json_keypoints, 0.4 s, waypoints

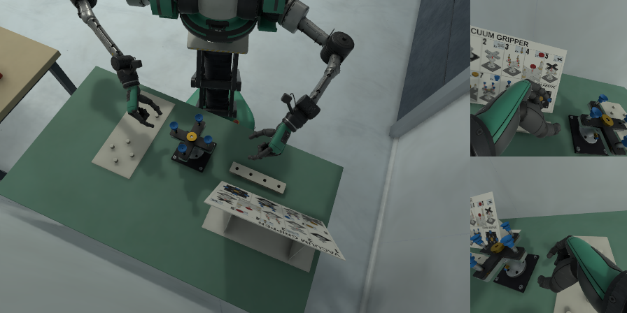R 491 -210 119, 26 71 -65, 94 -35 -1, 27, tips 15 17 125, 15 76 126, 7 43 74, -10 41 66, -21 39 59. L 617 152 200, -2 -77 -64, -100 3 0, 39, tips 15 -9 124, 15 -84 125, 7 -43 75, -10 -40 66, -22 -39 60. Base. Camera 983 50 1004, -38 5 -92, -4 100 8
{"right": {"points": [459.6, -295.2, 196.9, 468.7, -201.5, 118.8, 513.2, -218.3, 118.3], "thumb": [15.3, 17.0, 124.6], "index": [15.3, 75.9, 125.5], "middle": [6.5, 43.2, 74.2], "ring": [-9.7, 40.5, 66.4], "little": [-21.5, 39.1, 59.0]}, "left": {"points": [619.3, 243.9, 276.9, 587.3, 152.4, 200.2, 646.4, 150.9, 200.1], "thumb": [14.5, -9.5, 124.5], "index": [14.8, -84.2, 125.2], "middle": [6.7, -43.1, 74.5], "ring": [-9.8, -39.9, 66.1], "little": [-21.7, -39.2, 59.8]}, "base": [0.0, 0.0, 0.000]}

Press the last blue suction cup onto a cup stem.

{"right": {"points": [458.7, -331.4, 223.5, 464.2, -235.3, 146.0, 519.2, -256.8, 145.8], "thumb": [15.3, 9.0, 124.6], "index": [15.3, 83.9, 125.5], "middle": [6.5, 43.2, 74.3], "ring": [-9.8, 40.5, 65.5], "little": [-21.4, 39.2, 58.7]}, "left": {"points": [619.2, 243.8, 276.6, 587.3, 152.2, 200.1, 646.5, 150.8, 199.9], "thumb": [14.6, -9.2, 124.5], "index": [14.8, -84.3, 125.2], "middle": [6.6, -43.1, 74.5], "ring": [-9.9, -39.9, 66.3], "little": [-21.5, -39.2, 59.8]}, "base": [-0.1, 0.1, 0.000]}
